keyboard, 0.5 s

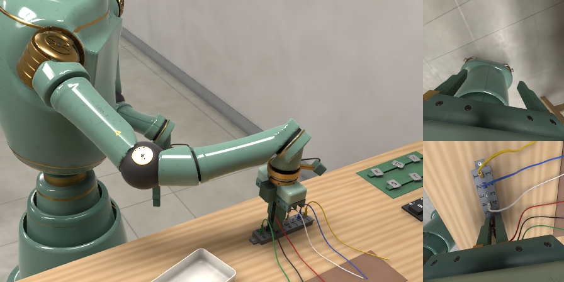R 177 701 845, -1 100 0, 52 0 -85, 9. L -110 885 1193, 0 100 0, -6 0 -100, 110. Camera 1555, 3 51 86, 100 -5 0

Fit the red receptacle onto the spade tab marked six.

R> d1 r23 w1
